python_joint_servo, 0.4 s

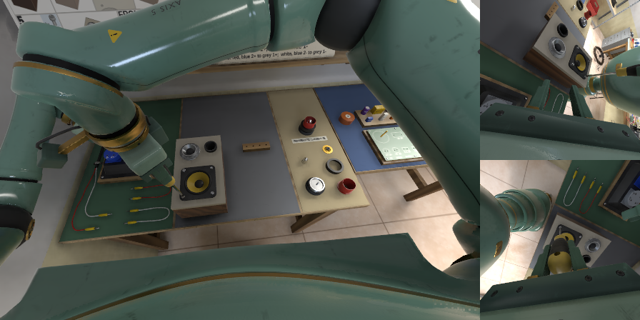R joints 110 -13 -96 94 -106 97 -54, 300 141 278, 1 0 -100, 76 64 0, 31. L joints 38 38 -14 83 150 -144 -164, 445 267 186, -25 -70 -67, -83 -20 52, 40. Torso joints 359. Base. Head -5 59. Camera 126 -5 597, 51 -4 -86, -9 -100 0
right.servo_j([1.926, -0.233, -1.668, 1.635, -1.851, 1.686, -0.945])
right.gripper.move(0.031)
left.servo_j([0.665, 0.659, -0.247, 1.442, 2.613, -2.513, -2.858])
left.gripper.move(0.040)
torso.move(0.359)
base.move(0.000, 0.000, 0.000)
head.move(-0.085, 1.036)

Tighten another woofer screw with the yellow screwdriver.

right.servo_j([1.974, -0.230, -1.710, 1.649, -1.770, 1.608, -1.866])
right.gripper.move(0.001)
left.servo_j([0.666, 0.660, -0.248, 1.443, 2.614, -2.513, -2.857])
